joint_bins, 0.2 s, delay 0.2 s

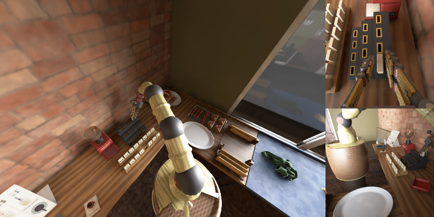R joints 13 59 14 58 35 73 45, 734 -8 172, -16 59 -79, 97 25 -1, 29. Torso joints 417. Base. Camera 45 143 1045, 52 -39 -76, -60 -80 0

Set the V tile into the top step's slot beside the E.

130 107 136 149 129 122 122 56 128 128 128 128
